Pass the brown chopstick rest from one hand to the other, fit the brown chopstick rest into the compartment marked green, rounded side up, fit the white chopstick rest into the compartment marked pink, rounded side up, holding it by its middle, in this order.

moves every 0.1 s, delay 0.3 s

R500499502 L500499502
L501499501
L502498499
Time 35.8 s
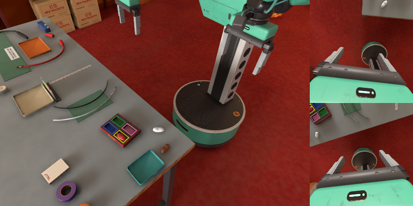C547 R474593438500600501442499581110e464550530 L563587368499600500442500581110e655516378

L504498496499498501500
R501499501 L506498493499497502500
L509497491499496502500e507502502
L511497488498495502500e509501503
L513497485497494503500e513504502
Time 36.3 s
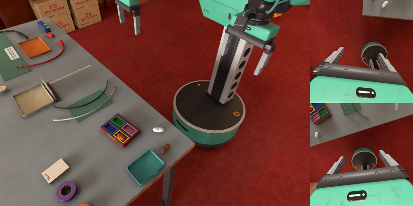C547 R474593438500600501442499581110e464550530 L564587367498600499440500580110e657518378

L516498482498493503500e516507502
L518499481498492503500e517509503
L520501480498491504500e519512503
L521502479498491505500e521514503
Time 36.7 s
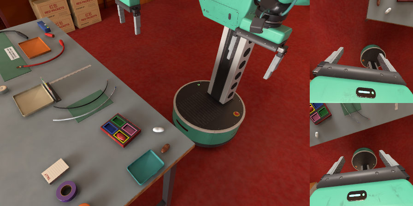C547 R474593438500600501442499581110e464550530 L569586360494600497434499575110e664520379

L522503478498491505500e521517502
L522506478498490505500e520519502
L521509479499490505500e520521502
L520512480499491505500e518524501
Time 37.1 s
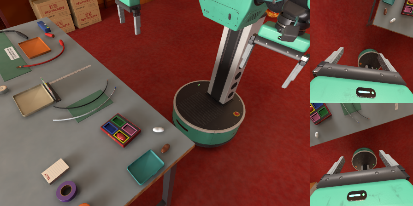C547 R474593438500600501442499581110e464550530 L577587350488599493425495566110e675527380

L518515482499491505500e517527500
L515518484500491506500e514530499
L511521485500492506500e511532498
L506523487500493505500e508535496
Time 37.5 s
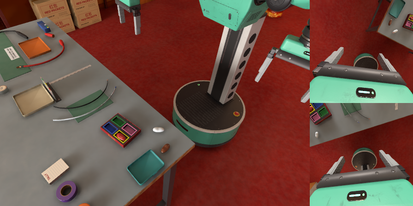C547 R474593438500600501442499581110e464550530 L586592340481598490417489554110e684539380

L500525490501494505500e502537493
L494527492501495505500e499539492
L488527494501496505500e495541490
L481527496501498505500e489542489
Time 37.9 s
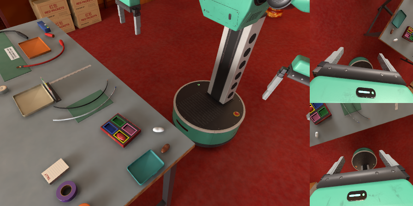C547 R474593438500600501442499581110e464550530 L589602333474596489412481544110e688553379

L476527498500498504500e485540487
L472528500500498502500e480536486
L468527502499498501500e476531486
L463525504e471527485
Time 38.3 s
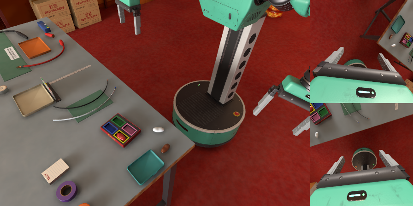C547 R474593438500600501442499581110e464550530 L582615330467594490412473539110e684569375

L461522506498500500500e468522485
L459517507497501500500e465517485
L458514507495502499500e464514486
L456509508494502499500e461509486
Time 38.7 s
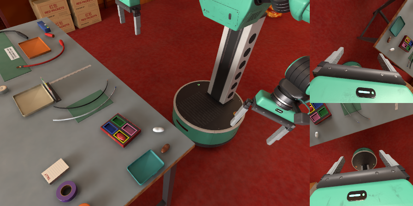C547 R474593438500600501442499581110e464550530 L567627331466593489412473538110e672580369

L457505509493503499500e461502487
L459501508493503499500e461498488
L461498507492503499500e463496490
L463495507491503499500e466495492
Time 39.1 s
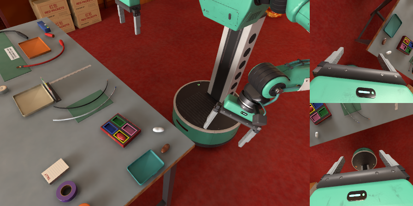C547 R474593438500600501442499581110e464550530 L548633335467593483412477542110e656584364

L466492507491503499500e467491493
L468490506491503499500e468488494
L471488505490503500500e470485495
L475488504491503500500e475487497
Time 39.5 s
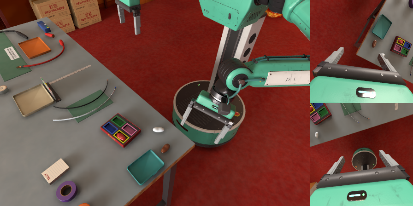C547 R474593438500600501442499581110e464550530 L531632338467591473414484549110e641581361

L478487503491503499500e476487498
L481487502492502499500e477487499
L483488502493502500500e481487499
L486489502494502500500e484488499
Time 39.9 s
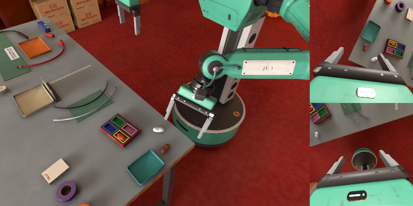C547 R474593438500600501442499581110e464550530 L519627340466586462417491554110e630574360

L490491501494501500500e486491499
L492491501495500500500
L495494502497500500500
L497496502
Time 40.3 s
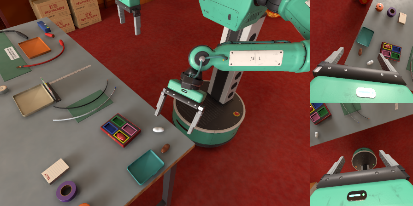C547 R474594438500600501442499581110e464551530 L512623340466582454418498558110e624569360

L499497501499501500500
hold
L500499502500500500500
hold
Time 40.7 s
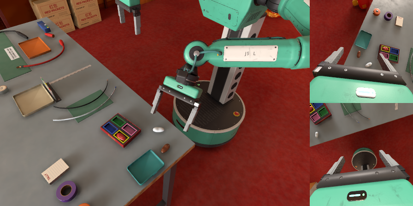C547 R474593438500600501442499581110e464551530 L510621340465580451418500558110e622568360

hold
hold
L501498502
hold
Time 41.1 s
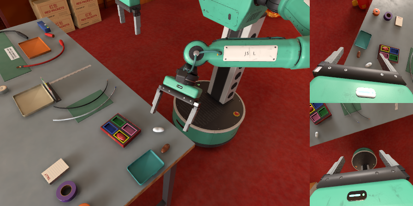C547 R474593438500600501442499581110e464550530 L509621340465580451418500558110e622568360

hold
L500498502
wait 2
R500501502 L500500502
R500506502e500507499 L500505501e497504500
R500513502e500515498 L500512501e497512500
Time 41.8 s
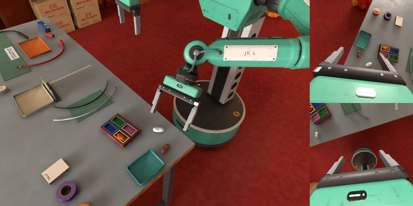C547 R474593438500600501442499581110e464550530 L510621341465580451418500558110e622568360

R500520501e500521498 L500519501e497519500
R500522501e500522498 L500522501e497521500
R500519501e500520499 L501519501e498520500
R501516502e501518499 L501516502e498518500
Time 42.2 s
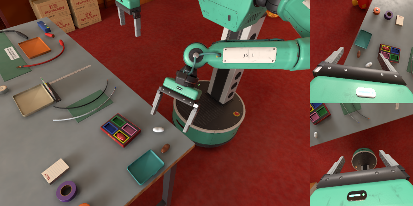C547 R474598438500600501442499581110e464556530 L510625341465580451419500558110e622573360

R501517502e501520499 L501517502e497520500
R500520502e501523498 L500519502e497523500
R500521501e500523498 L500521501e497523500
R500518501e500520498 L500518501e497519500
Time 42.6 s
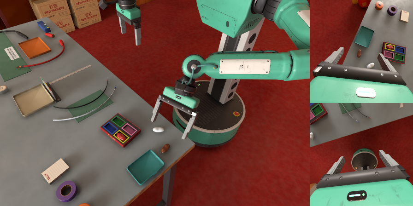C547 R474607438500600501442499581110e464564530 L510634341465580451419500558110e622581360

R500515501e501517498 L500515501e497517500
R501516502e501519499 L500515502e498519500
R501514502e501520498 L500514502e498520500
R500508501e501514498 L500508501e498513500
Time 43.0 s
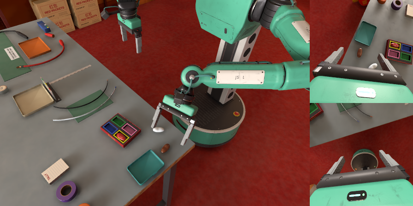C547 R474616438500600501442499581110e464573530 L510643341465580451419500558110e622590360

hold
hold
hold
hold
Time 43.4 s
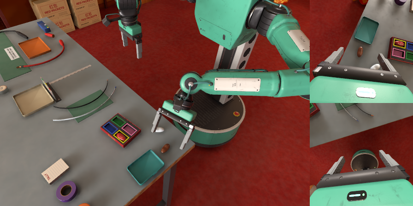C547 R474621438500600501442499581110e464578530 L509648341465580451419500558110e622595360

L500499501
R500501498498503500460 L500500501500500500460
R500503490496508500460 L500501501500500500460
R498505483494512500460 L500503500500500500460
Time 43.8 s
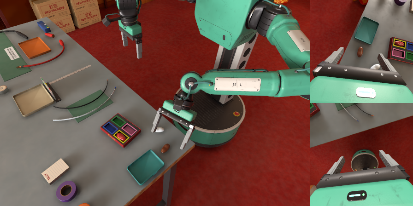C547 R474621438500600501442499581110e464578530 L510648341465580451419500558110e622595360

R498506477492516500460 L500505499500500500460
R497507473490520500460 L499505500
R497508470488522500477 L499504500
R496509468488522500500 L499504500
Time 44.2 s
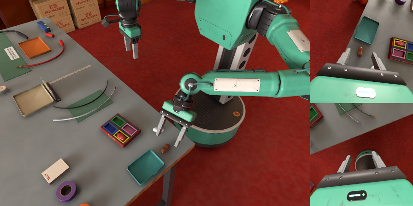C547 R473623432499600494454505589047e464580527 L509650340465580451418500558049e622596360

R496508468488522501500 L500504500
R496508469488522501500 L500503500
R496507471489521500500 L500502500
R497506474490519500500 L499502500
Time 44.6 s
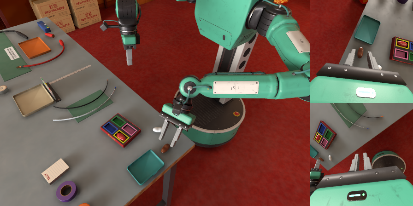C547 R471627418494598479485520597014e466583522 L509652340465580451419500558038e621597360

R497505479491516501500 L500502500
R498504484493512501500 L500501501
R498502489495509500500 L500500501
R499501494497505500500 L500500501
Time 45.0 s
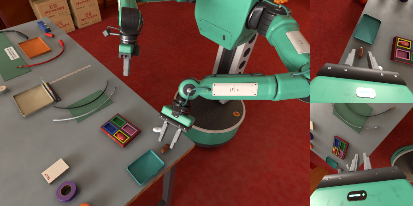C547 R469630406485593467514535593014e469585516 L509654339465580451419500558038e621597360

R500500498498502500500
R500499501
hold
hold
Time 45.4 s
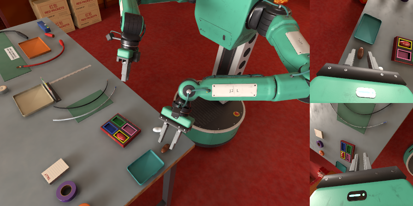C547 R468631401480591464524540588014e470586514 L508655339465580451419500558038e621598360

hold
hold
hold
R501498503
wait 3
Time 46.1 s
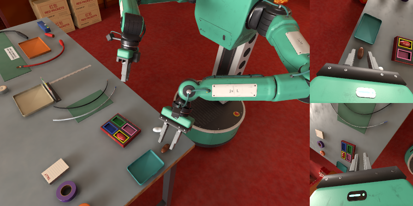C547 R468631401480591463524541588014e469586514 L509655339465580451419500558038e621598360

L501504501499500500500
L501509501
L501510501
L500507501
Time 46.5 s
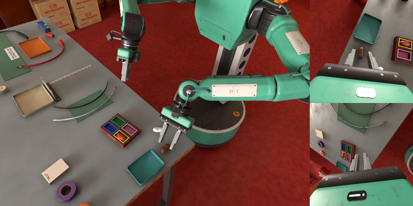C547 R468631401480591463524541588014e469586514 L509655339465580451419500558038e621598360

L500504501500501501500
L501503502
hold
hold
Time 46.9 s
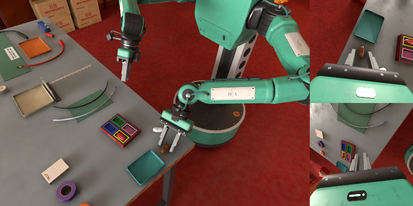C547 R468631401480591463524541588014e469586514 L509659339465580451419500558038e621600360

L501502501500500499500
hold
hold
L502500503
L502498504
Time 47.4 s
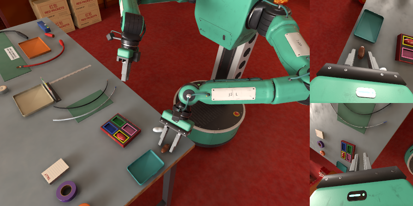C547 R469631401480591463524541588014e469586514 L509659339464579451419500559038e621600360

hold
L501498502
hold
hold
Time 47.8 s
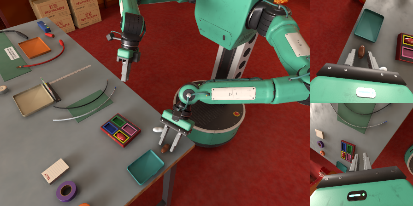C547 R469631401481591463524541588014e469586514 L509659340464580451419500559038e621600360

L500498501500500500462
hold
hold
hold
R500500500500501500500 L500497502
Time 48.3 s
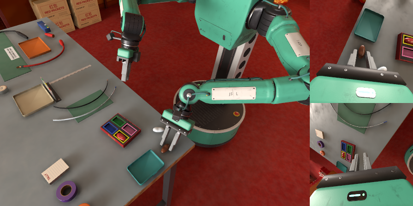C547 R469631401480591463524541588014e469586514 L509659339465580451419500559020e621600360

R499503491498504500500 L500487502
R498506481497506500500 L499477502500503500500
R497510472496509500500 L496477505500512500500e507489499
R496512465494511501500 L493482508500520501500e510491499
R495513461493513501500 L492490510500525501500e511497499
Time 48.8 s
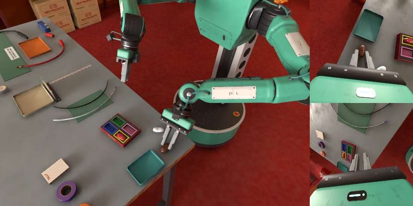C547 R468632398479590463527542586014e471587510 L509656340464580451419500559020e622598360

R495514458492514500500 L491495512500528500500
R495515458493513500500 L491497512500529500500
R495515462493512501500 L492497512500529501500
R497517473495510501500 L492498513500529501500
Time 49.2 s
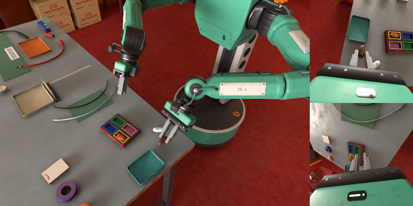C547 R465638382472587460541549577014e482591495 L506650343451580465442500581020e627596359

R498519484496506501500 L493498513500529501500
R498517494 L493496513500529501500
R499512500499501501500 L493497513499529500500e490504500
R500506502 L493497514499529500500
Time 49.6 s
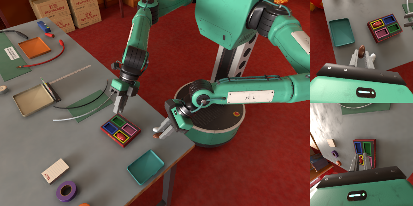C547 R463646367465584458553554565014e495597482 L503650348440580490482500598020e629597359

R500502501 L494497513500529500500
R500499501 L496498512500528501500
L496498512500527501500
L497497511500523500500
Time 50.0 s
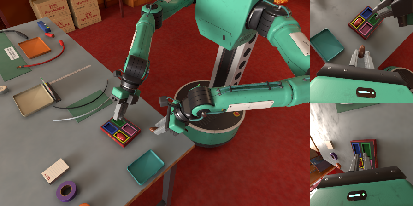C547 R463651366464583458553556564014e497600481 L500649353442580516526500597020e624600360

L497498509499519500500
L498498506499514500500
L499499505500510500500e485500502
L500499503500505500500
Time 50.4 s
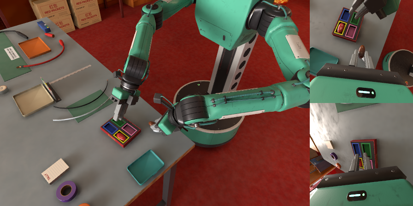C547 R463651365464583458553556564014e497600481 L498648358451579537559500580020e616604361

hold
hold
hold
hold
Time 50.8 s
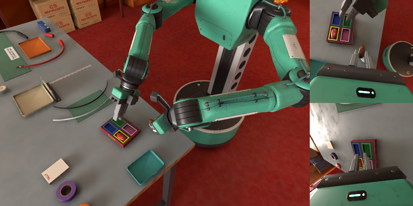C547 R463651365464583458553556564014e497599481 L498648359456579542569500572020e613603361

hold
hold
R501498503
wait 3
R501507500499500499500
